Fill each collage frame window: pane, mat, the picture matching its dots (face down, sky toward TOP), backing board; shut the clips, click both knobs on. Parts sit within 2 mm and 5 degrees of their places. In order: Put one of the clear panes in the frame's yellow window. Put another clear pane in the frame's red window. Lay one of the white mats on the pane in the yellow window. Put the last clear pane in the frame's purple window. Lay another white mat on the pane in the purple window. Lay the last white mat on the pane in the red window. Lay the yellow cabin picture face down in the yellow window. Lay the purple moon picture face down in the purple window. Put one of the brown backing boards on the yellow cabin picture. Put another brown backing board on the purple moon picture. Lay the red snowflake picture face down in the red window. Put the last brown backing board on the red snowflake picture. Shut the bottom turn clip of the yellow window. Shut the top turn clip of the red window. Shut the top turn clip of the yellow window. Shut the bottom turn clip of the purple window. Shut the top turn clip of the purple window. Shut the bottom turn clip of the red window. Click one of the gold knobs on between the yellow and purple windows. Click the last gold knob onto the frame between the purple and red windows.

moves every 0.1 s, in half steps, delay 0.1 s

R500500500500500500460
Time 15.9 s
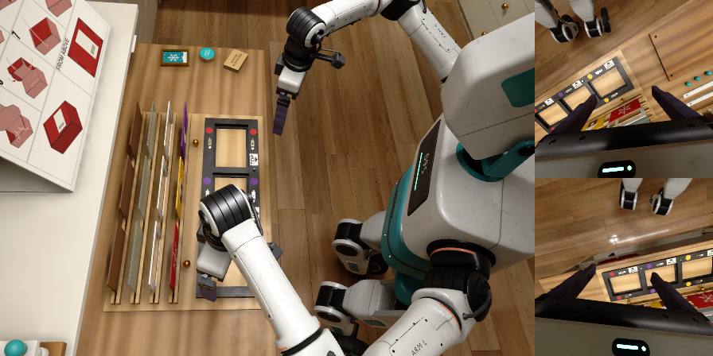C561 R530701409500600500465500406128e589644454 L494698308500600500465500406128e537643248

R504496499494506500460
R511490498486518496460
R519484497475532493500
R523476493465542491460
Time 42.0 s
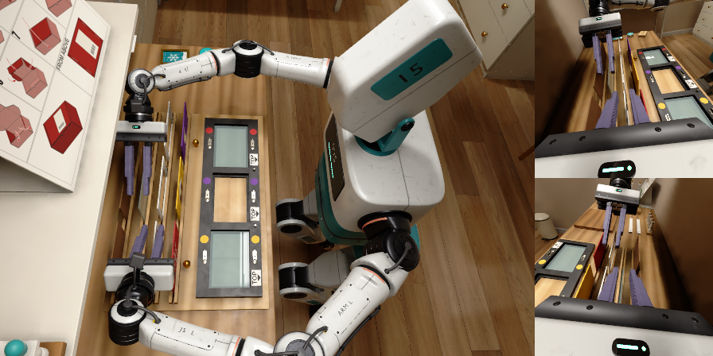C561 R440723358502553415400500498026e504698451 L452723336499553585600500502026e526682261

R500530500 L499530499
R500536500 L499536499
R500530500 L499530499
R500518500 L500518497
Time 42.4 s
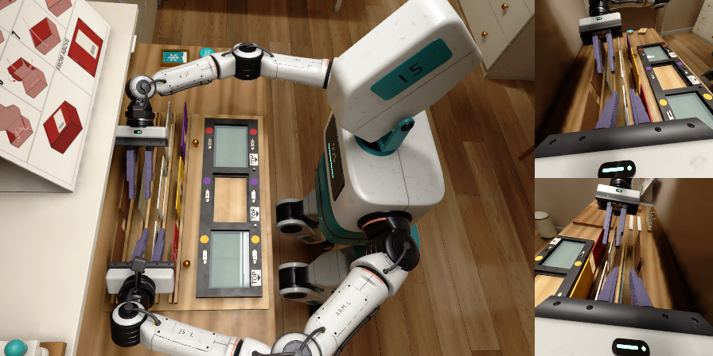C561 R440729358502553415400500498026e504701452 L452729336499553585600500502026e525685261

L500506500
hold
R500498500500500500474 L500500500500500500474
hold
R500500500
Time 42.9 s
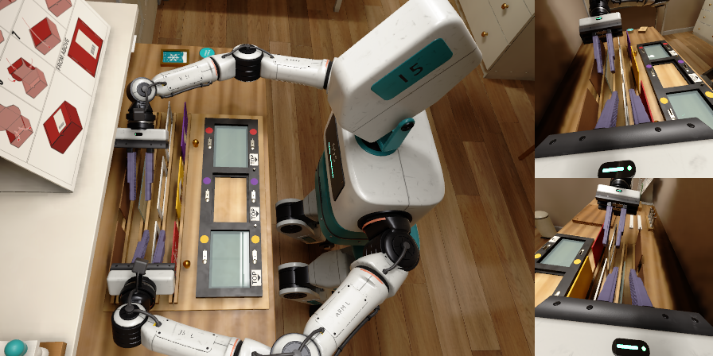C561 R440730358502553415400500498026e504702452 L452730336499553585600500502026e525686261

hold
hold
hold
R500496500 L500496500
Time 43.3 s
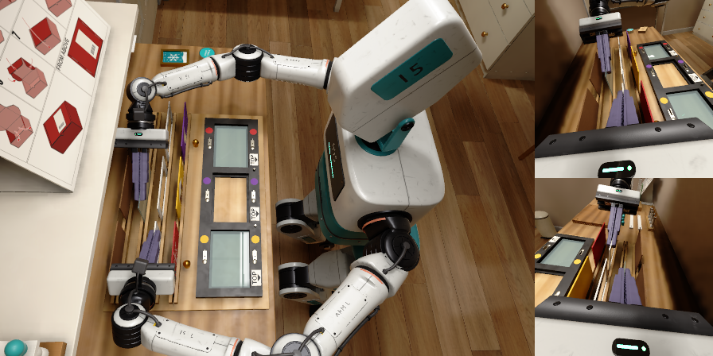C561 R440730358502553415400500498002e504702452 L452730336499553585600500502002e525686261

R500480500 L500480500
R501458499500500503500 L503460500
R507446499499500508500 L508446501499500508500
R514446501500500516500 L514444501499500517500
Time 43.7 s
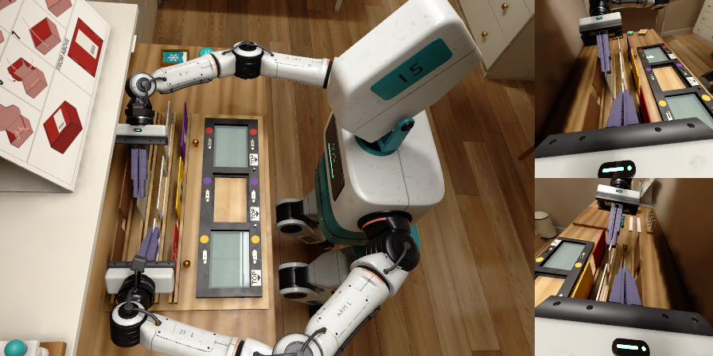C561 R440724357501553415400499498002e504700452 L452724336498553585600500502002e526684261

R523450501500500524500 L523450501500500527500
R531456502499500533500 L530456500501500531500
R534460502498500534500 L534460499501500534500
R535460501498498534500 L535460501499500535500
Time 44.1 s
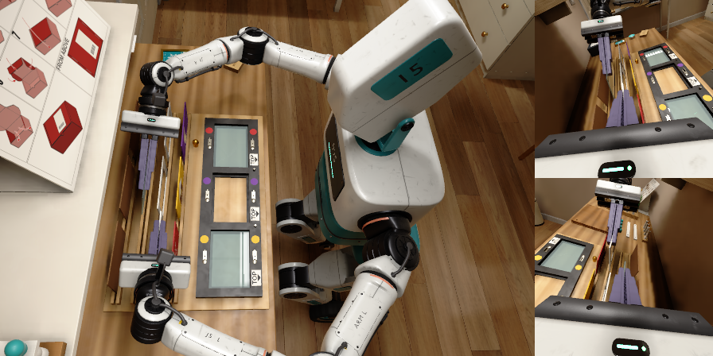C561 R446714358490552415402478499002e507696462 L457714336487552585598521502002e535681253

R540458500499498535500 L538458504499502535500e559496467
R547458499499500533500 L544458504498502534500
R567468500500500524500 L565468507497500524500
R588480500502500517500 L584482511496498514500
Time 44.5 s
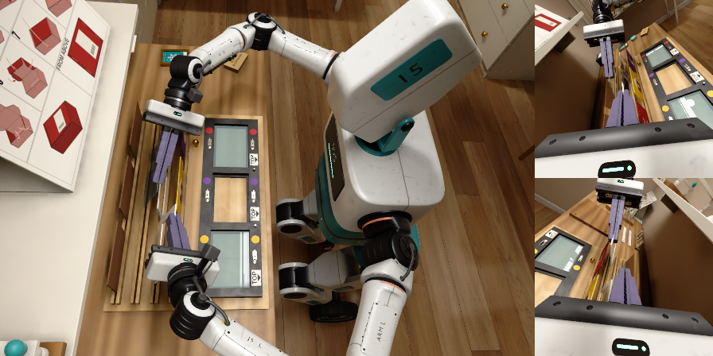C561 R455705358477548415411455499002e512693473 L467705336474548584589546502002e548681245

R599490500 L593506514495498507500
R601498499504500502500 L588534513496498501500
R595518499504500499500 L573556510496500498500
R588538500504500499500 L559566509496500498500
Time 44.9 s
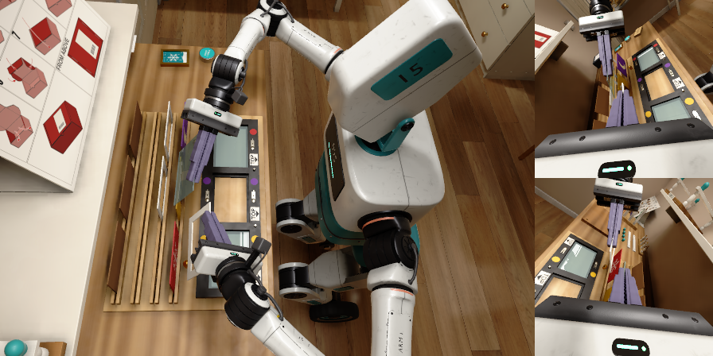C561 R476704358473548416414449499002e519688482 L486708339469549582586550503002e564686239

R574556502504500499500 L543560507
R559566501 L534546505497500500500
R545560500503502497500 L523534501
R533546501 L513520502499500499500
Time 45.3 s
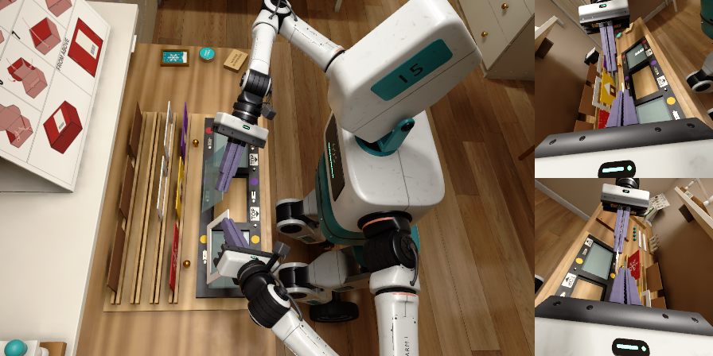C561 R491716358473550418413450498002e522689487 L495720340469550581586550502002e572692237

R521532500503500500500 L507510502
R514520501
R506510500
hold
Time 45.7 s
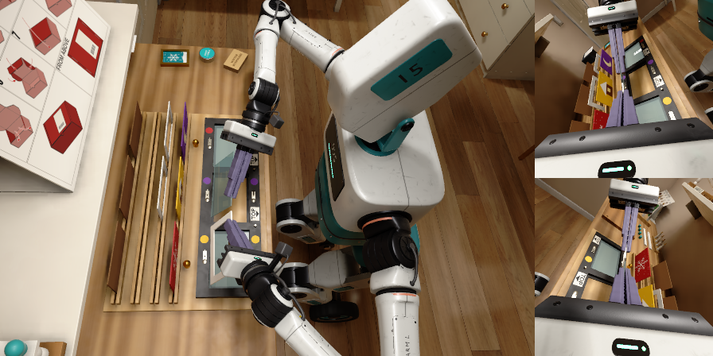C561 R496722358472551419413450498002e522692487 L496722341469551580587550502002e573693237

R500500500
hold
R501502499 L501502499
R506516500e500502497 L504516499
R511532501e501512501 L510532499
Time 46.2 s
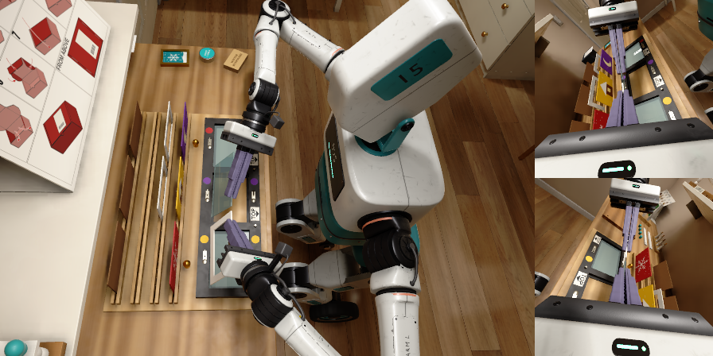C561 R496722358472551419413450498002e522693487 L496722340469551580587550502002e573693237

R511534501 L510534499499498501500
R508526501 L508526501
R501514499 L503514503500500500500
R495506497499500501500 L496506504503502500500
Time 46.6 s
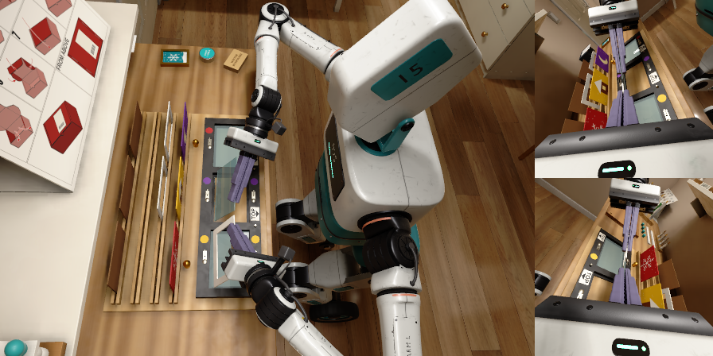C561 R498729358472551418413450498002e523696488 L498729340468551580586550502002e576695237

R492510499494496500500 L493506498507504499500
R493514507492494499500 L491508492508506501500
R491510508492496499500 L491508492507504502500
R493506504496498501524 L493506495503502500524
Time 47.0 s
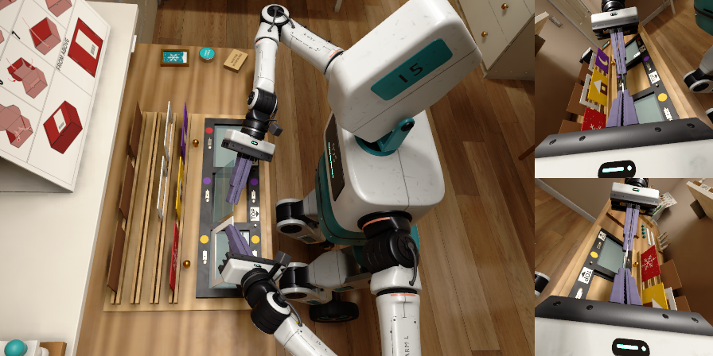C561 R496731358474548416413450498002e524698489 L497730340471548583587550502002e575695237

R497504503 L497504497501500499500
hold
L500500500
hold
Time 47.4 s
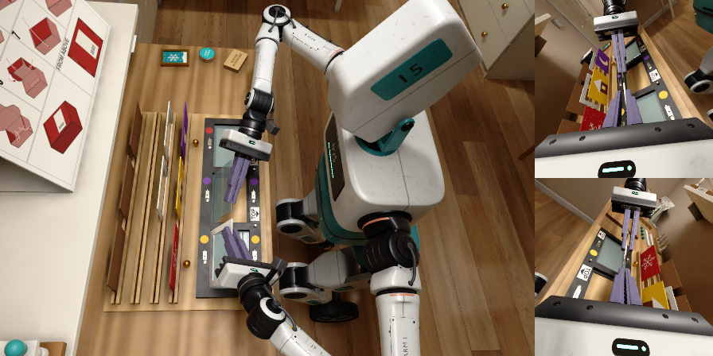C561 R495732359475546415414450498002e525699490 L496731339472546584587550502021e574695237

hold
hold
hold
R513514499499500499500 L513512499
R524528500500500497500 L525528502
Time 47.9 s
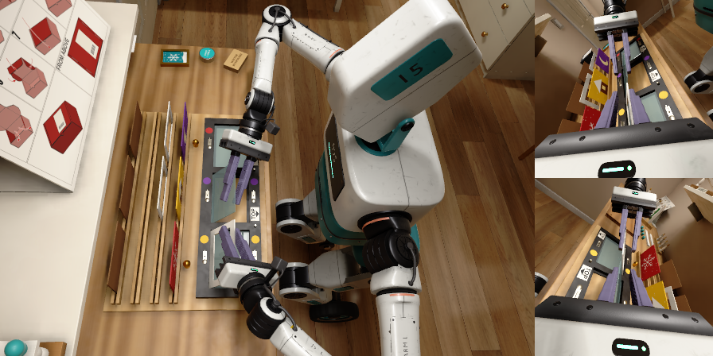C561 R495732359475546415414450498026e525699490 L496731339472546584587550502026e574695237

R527536500500500494500 L528536502500500497500
R524538500501500492500 L527538500501502492500
R524534500501500489500 L524536500499502487500
R521528500501500486500e500504500 L521530500500500484500
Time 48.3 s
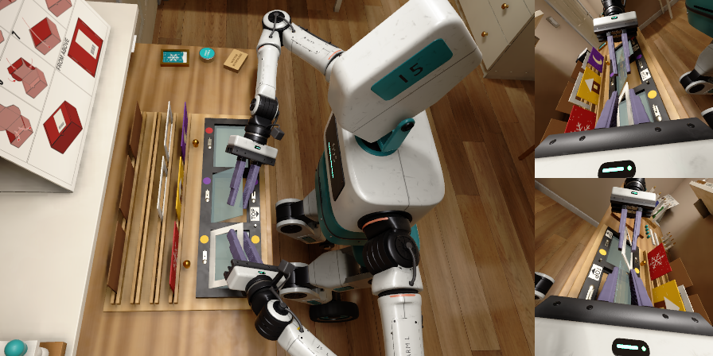C561 R501739359477547415412453498026e526705491 L501738340473547584588547502026e578697237

R517520501501500483500 L520522501501500483500
R514512501500500482500 L517514501500500482500
R514506501500500482500 L513510499500500482500
R511502501501500483500 L511502501501500483500
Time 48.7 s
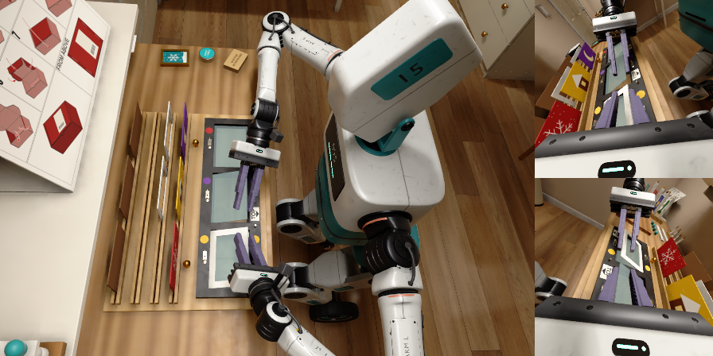C561 R505744359483549415407464498026e526705491 L506743340479550584593536502026e578696237

R510492499507502486500 L508480501501500486500
R508480501513504491500 L501460504501500492500
R500466503519504494500 L476452521500500494500
R482458510520504498500 L448452541499500493500e416460513
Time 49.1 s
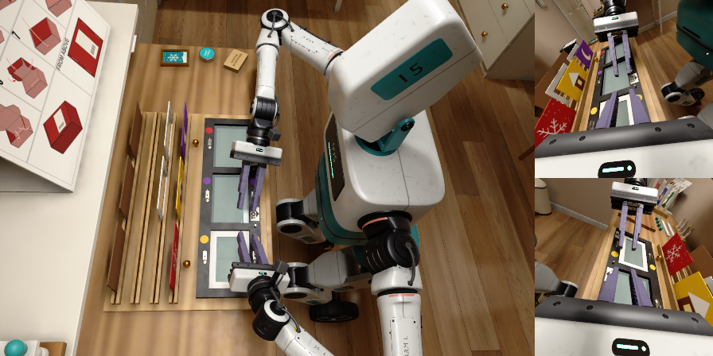C561 R507742359487555418403474498026e524701489 L507739340484551585596526502026e576696237

R457460530510502496500 L427458554499500493500e394444522
R437464550498500494500 L421464556502500493500
R427466559491500492500 L421468559502500493500
R424468559491498492500 L421468559501500492500
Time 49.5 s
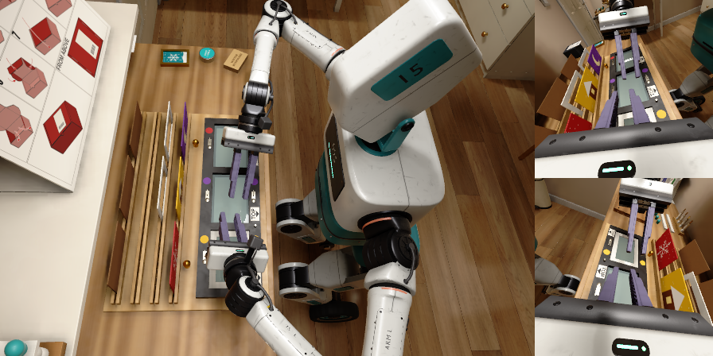C561 R499733365487561422403477498026e526694491 L493730350488552584598521502026e555686242

R426468558491498492500 L420468557501498492500
R426468558491498492500 L420472557502498493500
R425470561491498492500 L418480559501498492500e419478569
R424474559492498491500 L418490559501498489500
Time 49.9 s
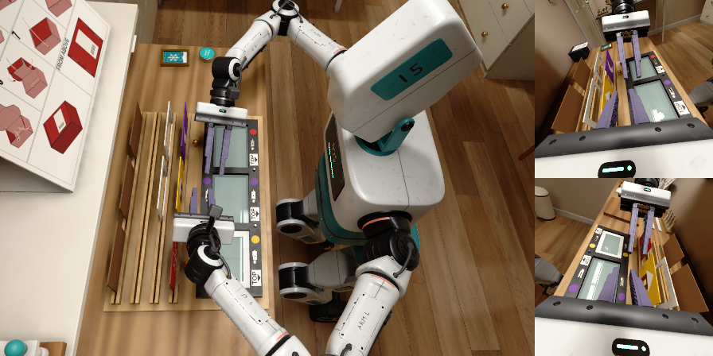C561 R483726378492556418401483498026e530698495 L476723364491553585599514501026e535680254

R423484560494500490500 L420496557501498489500
R423492560498500489500 L424502553501500489500
R424498559499500487500e472496474 L438504544502500490500
R427502554501500489500e467490468 L453504534502498493500
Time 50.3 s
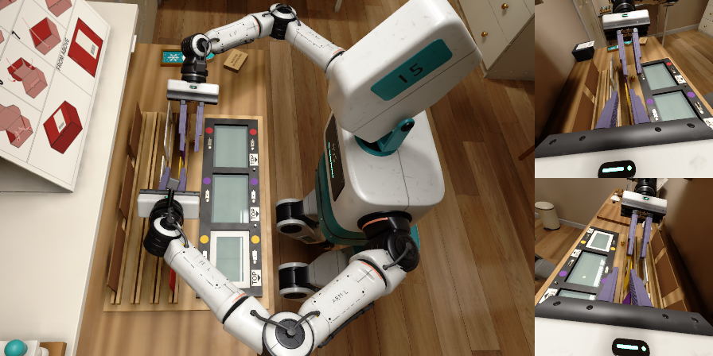C561 R466722392497553415400491498026e528700493 L459722376497553585600505501026e519679271

R441504545502502490500 L466502522500498497500
R454504535502502493500 L478500514500498497500
R469502525502502496500 L490500506
R481500514500502497500
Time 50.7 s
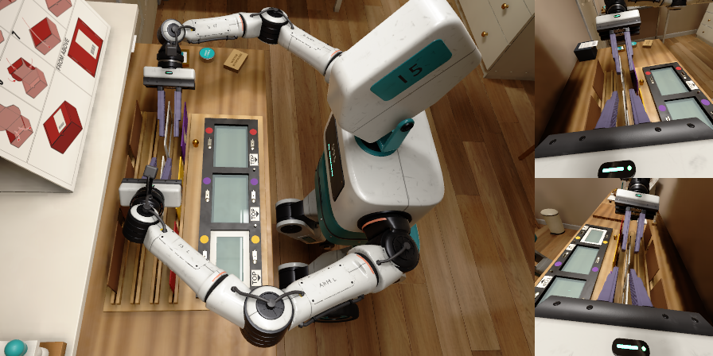C561 R453723402502553415400499498026e521698486 L451723382499553585600500501026e513681281

R491500505
hold
R499502501
hold
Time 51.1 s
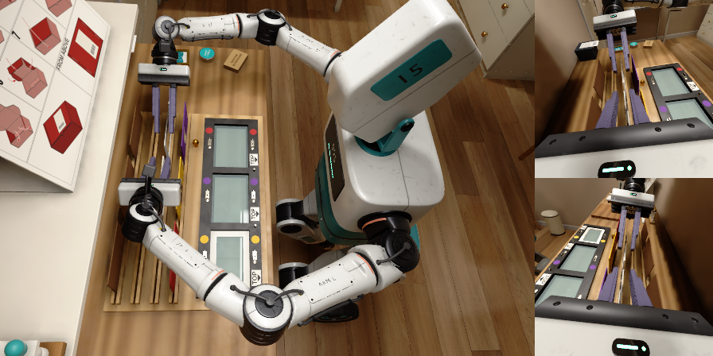C561 R450723404502553415400500498026e520698484 L451723382498553585600500502026e513681281

R499504501 L499502499
R500516500 L499516499
R500530500 L499530499
R499534501 L501536499
R499530501 L501530499499500501500
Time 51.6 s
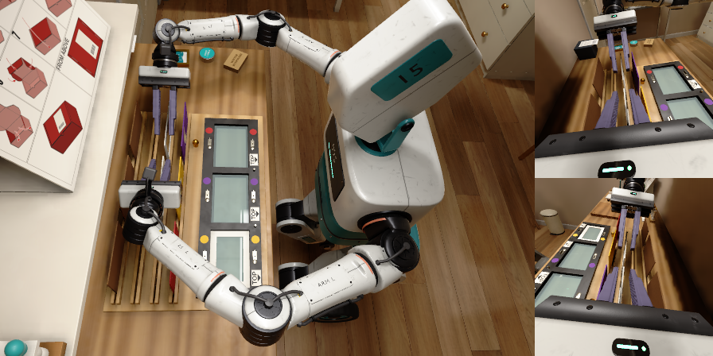C561 R450726404502553415400500498026e520700485 L451726382498553585600500502026e512683281

R500518500 L500518500
hold
L500500500
R500500500501500501474 L500500500499500499474
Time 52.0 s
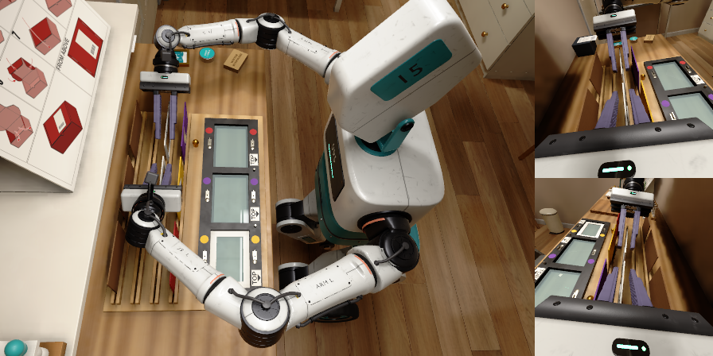C561 R450730404502553415400500498026e520702485 L451730382498553585600501502026e512685280

hold
hold
hold
hold
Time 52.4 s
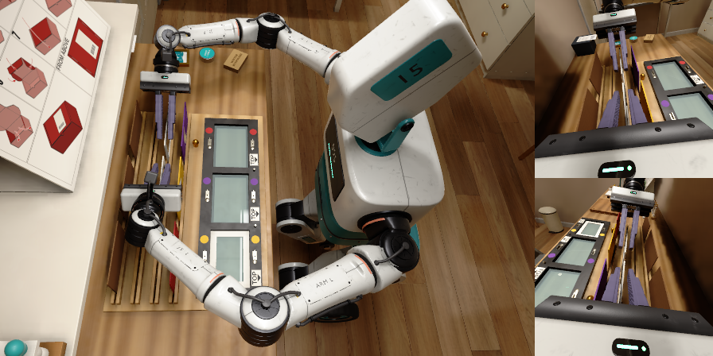C561 R450730404501553416400500498007e520702485 L451730382498554584600500502009e512684281

hold
R500496500 L499496499
R500480500 L499478499e504484499
R500460500 L500458500501500501500e507470499
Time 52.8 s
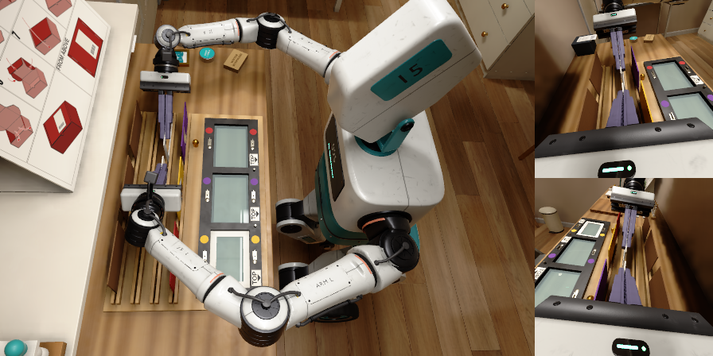C561 R450730404501554416400500498002e520701485 L451730382499554584600500502002e512684281

R508446501499500508500 L507448502501500510500e513466488
R516446500499498517500 L514446501500500518500e520470474
R523450501498500525500 L524450500498500525500
R528456502498500531500 L530458500498500531500
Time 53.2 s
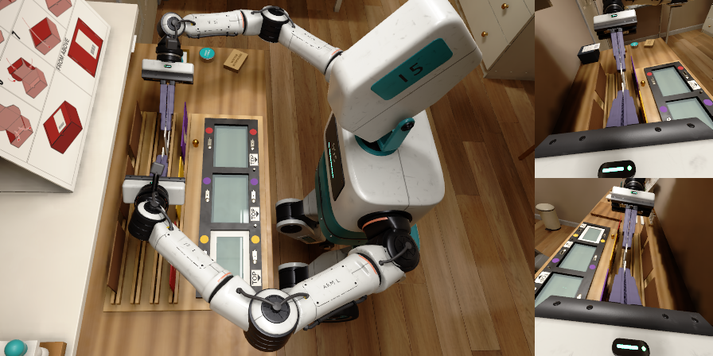C561 R452719404497553415400491498002e522698487 L453718382493553584600509502002e515678278

R534458502498500534500 L534460502498500534500
R535460501499498535500 L535460501499500535500
R538460501499498535500 L538458501501502534500
R544460498499500533500 L545460503499502533500
